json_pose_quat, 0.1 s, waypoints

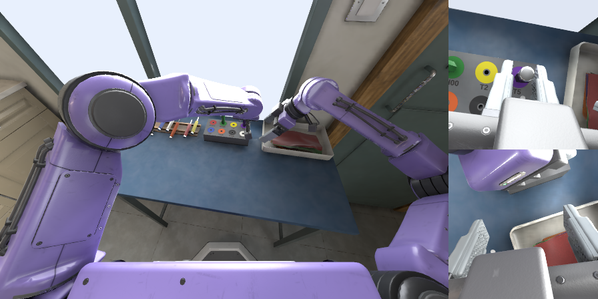R 545 -163 109, 23 44 -87, 94 -32 9, 93. L 629 -91 92, 61 -10 -79, -17 -99 0, 26. Base. Head 0 52. Camera 125 0 518, 62 0 -79, 0 -100 0
{"right": {"position": [0.545, -0.163, 0.109], "rotation": [0.111, -0.779, -0.573, -0.230], "gripper": 0.093}, "left": {"position": [0.629, -0.091, 0.092], "rotation": [0.027, 0.941, -0.079, 0.327], "gripper": 0.026}, "base": [0.000, 0.000, 0.000], "head": [0.000, 0.908]}

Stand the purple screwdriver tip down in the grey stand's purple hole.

{"left": {"position": [0.629, -0.092, 0.093], "rotation": [0.026, 0.942, -0.082, 0.324]}, "head": [-0.003, 0.910]}
